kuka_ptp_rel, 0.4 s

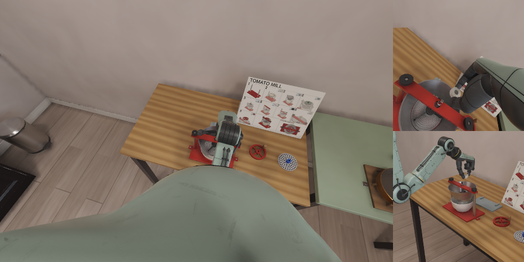R joints 5 -2 130 3 -84 -4, 545 -9 250, 13 -1 -99, 99 0 13, 13, tips 20 33 148, 21 75 150, 8 54 76, -14 51 67. Torso joints 776. Camera 97 15 941, 51 11 -85, 22 -98 0

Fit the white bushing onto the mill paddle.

PTP_REL {A1 -3.69, A2 -2.25, A3 0.57, A4 -4.60, A5 0.02, A6 5.49}
GRIP(0.0)
